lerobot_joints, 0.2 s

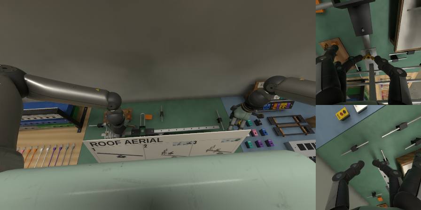R joints 93 79 -123 106 -61 -7 -43, 389 -475 184, 0 0 -100, -92 39 0, 18, tips 0 -19 145, 23 102 129, 0 17 147, -23 101 131. L joints 83 33 -123 117 -67 -25 159, 373 198 146, 4 14 -99, -97 25 0, 27, tips 0 23 145, 23 -77 145, 0 -21 146, -23 -78 145. Torso joints 934. Base. Camera 123 -6 846, 52 -3 -85, -7 -100 0
{"right_j1.pos": 92.7, "right_j2.pos": 79.1, "right_j3.pos": -123.0, "right_j4.pos": 105.7, "right_j5.pos": -60.5, "right_j6.pos": -7.5, "right_j7.pos": -42.8, "right_grip.pos": 15, "right_thumb_x.pos": 0.0, "right_thumb_y.pos": -18.8, "right_thumb_z.pos": 144.8, "right_index_x.pos": 23.0, "right_index_y.pos": 102.3, "right_index_z.pos": 129.2, "right_middle_x.pos": 0.0, "right_middle_y.pos": 17.2, "right_middle_z.pos": 146.7, "right_ring_x.pos": -23.0, "right_ring_y.pos": 100.6, "right_ring_z.pos": 131.0, "left_j1.pos": 82.9, "left_j2.pos": 33.0, "left_j3.pos": -122.5, "left_j4.pos": 117.3, "left_j5.pos": -67.2, "left_j6.pos": -24.8, "left_j7.pos": 158.6, "left_grip.pos": 21, "left_thumb_x.pos": 0.0, "left_thumb_y.pos": 23.2, "left_thumb_z.pos": 144.6, "left_index_x.pos": 23.0, "left_index_y.pos": -77.3, "left_index_z.pos": 144.8, "left_middle_x.pos": 0.0, "left_middle_y.pos": -21.2, "left_middle_z.pos": 146.4, "left_ring_x.pos": -23.0, "left_ring_y.pos": -78.3, "left_ring_z.pos": 144.8, "t1.pos": 934.4, "forward.pos": 0.0, "left.pos": 0.0, "turn_left.pos": 0.0}

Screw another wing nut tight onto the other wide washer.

{"right_j1.pos": 92.7, "right_j2.pos": 79.1, "right_j3.pos": -123.0, "right_j4.pos": 105.7, "right_j5.pos": -60.5, "right_j6.pos": -7.5, "right_j7.pos": -42.7, "right_grip.pos": 15, "right_thumb_x.pos": 0.0, "right_thumb_y.pos": -18.4, "right_thumb_z.pos": 144.8, "right_index_x.pos": 23.0, "right_index_y.pos": 101.9, "right_index_z.pos": 129.6, "right_middle_x.pos": 0.0, "right_middle_y.pos": 17.1, "right_middle_z.pos": 146.6, "right_ring_x.pos": -23.0, "right_ring_y.pos": 103.2, "right_ring_z.pos": 128.4, "left_j1.pos": 82.5, "left_j2.pos": 32.9, "left_j3.pos": -122.6, "left_j4.pos": 116.8, "left_j5.pos": -66.9, "left_j6.pos": -25.0, "left_j7.pos": 158.2, "left_grip.pos": 9, "left_thumb_x.pos": 0.0, "left_thumb_y.pos": 13.2, "left_thumb_z.pos": 141.6, "left_index_x.pos": 23.0, "left_index_y.pos": -77.4, "left_index_z.pos": 144.8, "left_middle_x.pos": 0.0, "left_middle_y.pos": -4.7, "left_middle_z.pos": 141.0, "left_ring_x.pos": -23.0, "left_ring_y.pos": -78.1, "left_ring_z.pos": 144.9, "t1.pos": 934.4, "forward.pos": -0.1, "left.pos": 0.1, "turn_left.pos": 0.0}
